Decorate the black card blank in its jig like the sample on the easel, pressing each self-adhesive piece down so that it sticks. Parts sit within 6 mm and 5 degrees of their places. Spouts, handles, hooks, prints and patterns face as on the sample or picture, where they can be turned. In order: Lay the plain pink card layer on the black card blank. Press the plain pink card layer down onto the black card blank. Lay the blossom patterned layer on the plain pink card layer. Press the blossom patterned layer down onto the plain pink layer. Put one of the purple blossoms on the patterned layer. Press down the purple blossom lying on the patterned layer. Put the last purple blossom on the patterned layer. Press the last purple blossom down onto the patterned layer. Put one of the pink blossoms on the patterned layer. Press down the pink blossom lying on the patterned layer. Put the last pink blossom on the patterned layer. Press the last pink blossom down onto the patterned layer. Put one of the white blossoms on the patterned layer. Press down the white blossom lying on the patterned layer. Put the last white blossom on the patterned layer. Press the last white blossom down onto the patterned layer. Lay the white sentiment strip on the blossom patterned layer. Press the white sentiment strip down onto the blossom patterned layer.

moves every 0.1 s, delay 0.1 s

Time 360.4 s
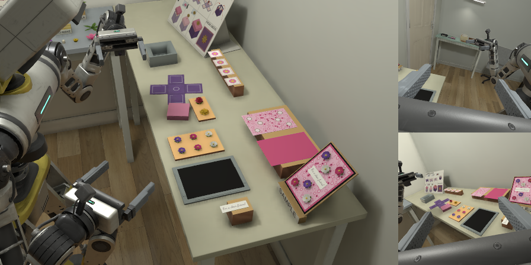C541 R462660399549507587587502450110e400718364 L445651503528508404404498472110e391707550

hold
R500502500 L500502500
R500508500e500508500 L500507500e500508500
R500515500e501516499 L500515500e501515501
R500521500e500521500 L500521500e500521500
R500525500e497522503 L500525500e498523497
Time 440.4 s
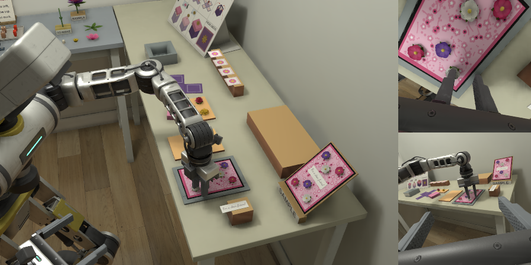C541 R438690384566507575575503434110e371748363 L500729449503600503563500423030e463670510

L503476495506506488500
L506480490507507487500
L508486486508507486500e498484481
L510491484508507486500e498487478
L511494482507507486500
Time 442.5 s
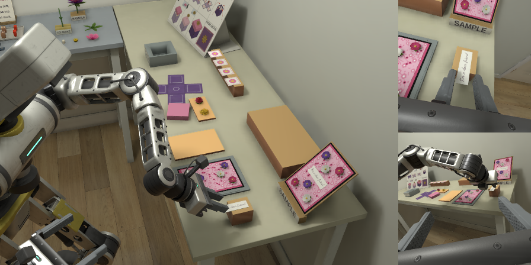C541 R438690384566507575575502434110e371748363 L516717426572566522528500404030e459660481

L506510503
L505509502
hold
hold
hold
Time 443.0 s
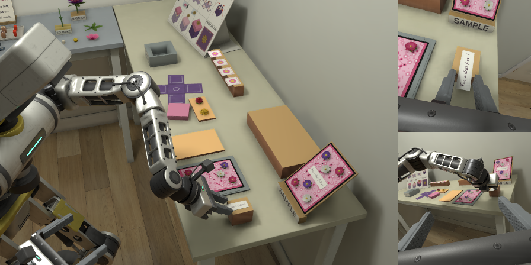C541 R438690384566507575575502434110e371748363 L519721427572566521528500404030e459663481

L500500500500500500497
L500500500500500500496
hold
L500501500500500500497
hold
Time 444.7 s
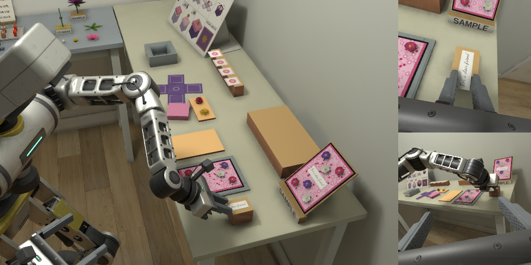C541 R438690384566507575575502434110e371748363 L519720427572566521528500404024e459662481

L500493500500501500500
L499487501500505500500
L498483502500510500500
L497486508500514500500
L497493513500517500500
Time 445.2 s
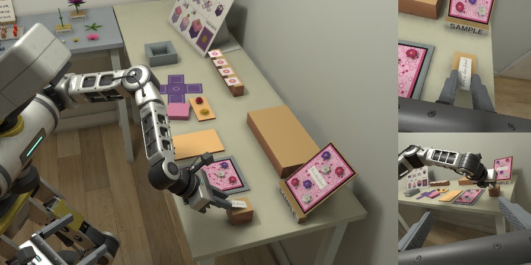C541 R438690384566507575575502434110e371748363 L519715427574566515520500402024e459658486

L496499517499519500500e500490543
L495502519499519500500
L494502520500519501500
L494503520501518501500
L495503519500518500500
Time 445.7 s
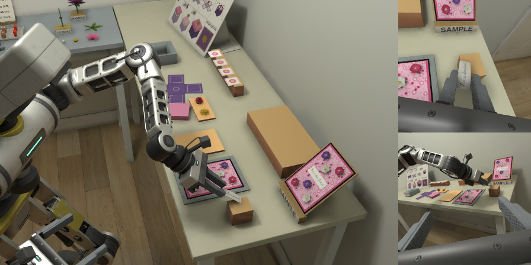C541 R438690384566507575575502434110e371748363 L516713436574566489486500401024e459654509

L495503519500519500500
L495502520500519500500e487502540
L495502520500518500500e485501537
L495502519499518500500e484503535
L494503519500519501500e484508533
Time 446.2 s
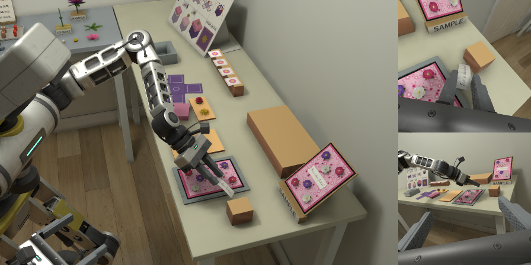C541 R438690384566507575575502434110e371748363 L513715447566566464452500412024e453656531

L494503519500519500500e485513531
L495503519500519500500e485516529
L495503520500519500500e485515525
L495503520501519500500e487518521
L495502519501519500500e488524520
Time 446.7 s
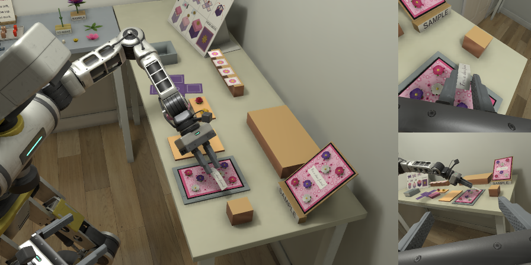C541 R438690384566507575575502434110e371748363 L510716458549566443425499434024e445662548

L495503519500519500500e490524516
L495506518500519499500e493521511
L494510516500519499500e496516506
L495516512500515500500
L497519506500510500500
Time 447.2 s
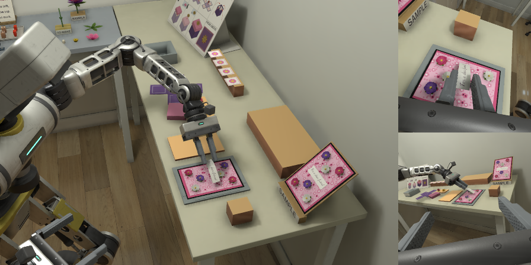C541 R438690384566507575575502434110e371748363 L507719468527566430407500463024e440673555

L499512502
hold
L500500500
hold
L500501500
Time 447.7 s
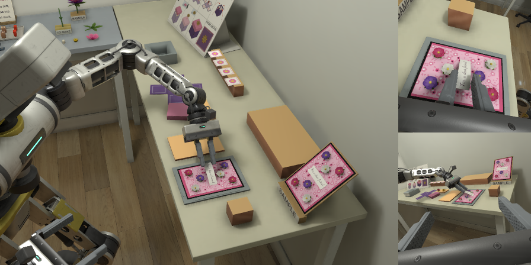C541 R438690384566507575575502434110e371748363 L507724470521566428404500472024e440676555

L500503499
L500506499
L500509500
L500510500
L500509500
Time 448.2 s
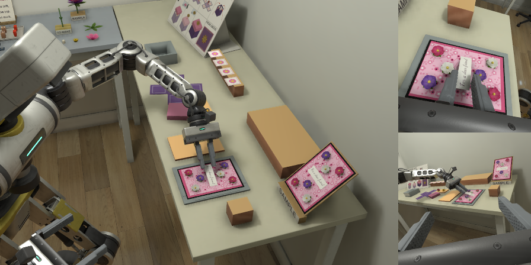C541 R438690384566507575575502434110e371748363 L507727470521566428404500472024e441677555

L500507499499501499510
L500504500500501499507
L500501500500500500500
hold
hold
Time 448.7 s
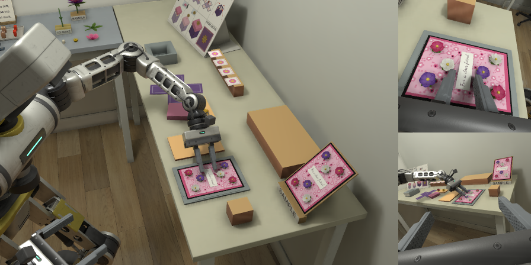C541 R438690384566507575575502434110e371748363 L507730470521565427404500472031e441679554

hold
L499498502
L498496504500500500469
L499497503
hold
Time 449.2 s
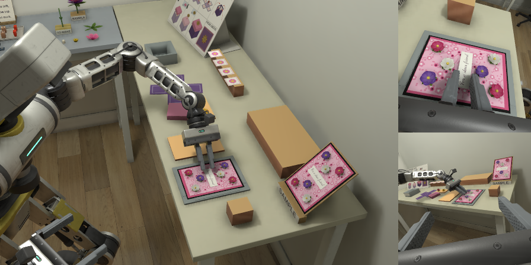C541 R438690384566507575575502434110e371748363 L506729471521565427404500472003e440679555

hold
L500501500
L500505499
L501509497
L501508498
L500506499
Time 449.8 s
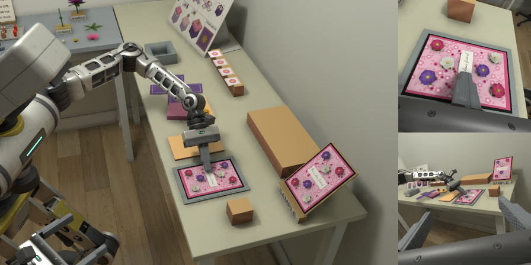C541 R438690385566507575575502434110e371748363 L506730470521565427404500472000e440679555

L500501499
L500496498
L503495488
L506496479
L505503484
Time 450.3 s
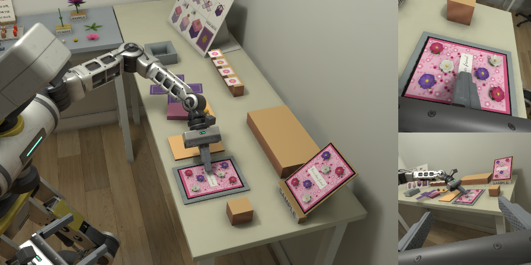C541 R438690385566507575575502434110e371748363 L507729468521565427404500472000e442679553

L502508495
L500508501
L499506501
L499501500
L500496498
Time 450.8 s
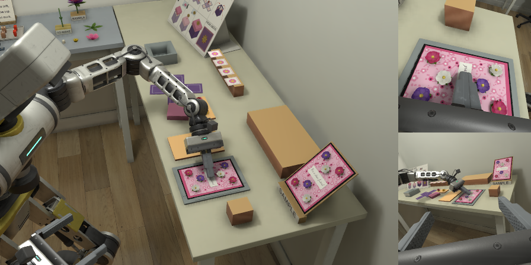C541 R438690384566507575575502434110e371748363 L509730463521565427404500472000e445679551

L503494489
L506496481
L504503485
L502508495
L500508500
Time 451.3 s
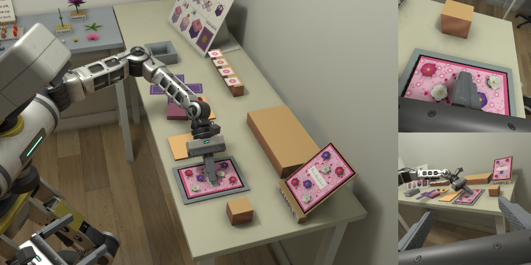C541 R438690384566507575575503434110e371748363 L510730458521565427404500473000e448679547

L500507500
hold
hold
hold
L498498502e499493500
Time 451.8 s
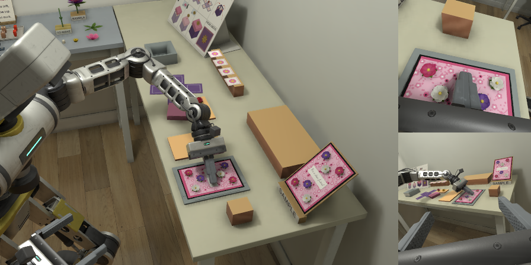C541 R438690384566507575575502434110e371748363 L511730457522564427404501472000e448679547

L497489504501500501540
L495478509501498500540
L490472516500495500540
L483471524500492500526
L478472530500489500500
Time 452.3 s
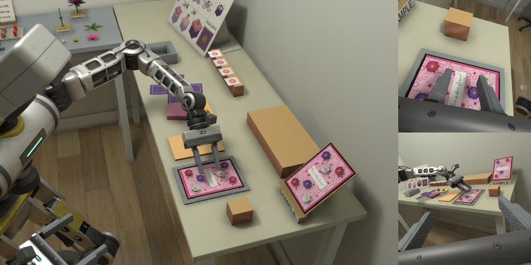C541 R438690384566507575575502434110e371749362 L507721463525565428406500467057e444674551

L477472532500488500500
L478474531500489501500
L483480524500492501500
L488486516500494500500
L494493508
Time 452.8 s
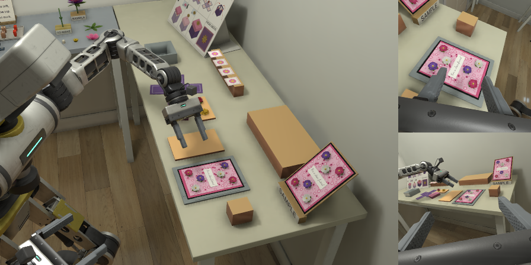C541 R438690385566507575575502434110e371749363 L496708478538565434414500450060e426672565

hold
hold
hold
hold
hold
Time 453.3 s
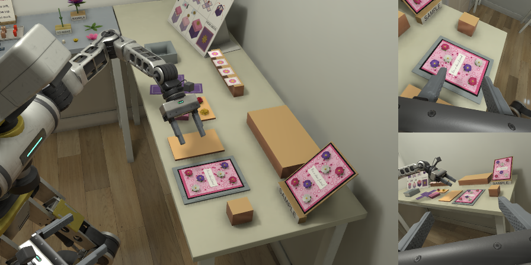C541 R438690384566507575575502434110e371749363 L495707479539565435414500448060e423673567

hold
hold
hold
hold
hold
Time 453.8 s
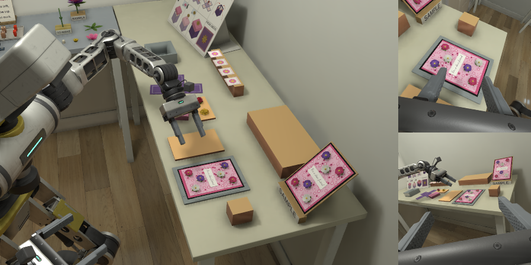C541 R438690384566507575575502434110e371749363 L495707479539565435414500448060e423673567

done
